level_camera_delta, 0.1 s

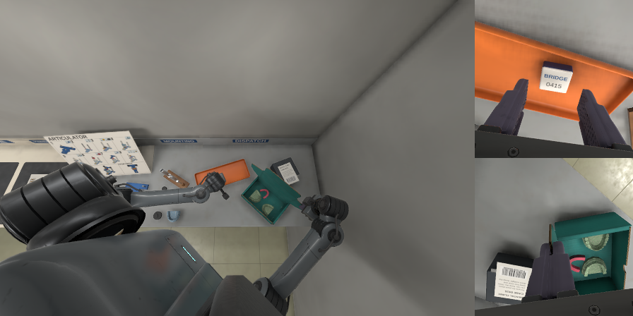R 302 767 45, -7 100 7, -68 0 -73, 2. L -120 884 195, -12 96 25, -90 0 -43, 60. Base. Camera 952, 0 94 35, 100 0 0

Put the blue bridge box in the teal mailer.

R500500500500500500501 L500501500500500500500 B500500500
